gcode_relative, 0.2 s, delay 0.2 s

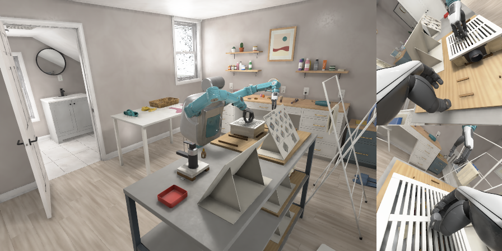R 441 100 123, 0 5 -100, 50 86 4, 14, tips 15 30 123, 23 59 125, 4 60 124. L 531 391 191, 0 0 -100, -46 89 0, 40, tips 15 -19 124, 21 -74 126, 4 -74 125. Base. Camera 1250 -1461 665, -66 68 -32, 73 69 -4

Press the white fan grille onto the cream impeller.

T1 G91 G1 X0.0 Y0.4 Z8.5 A0.0 B0.0 C0.0 S0.2
T2 G91 G1 X0.0 Y0.0 Z0.0 A0.0 B0.0 C0.0 S40.0
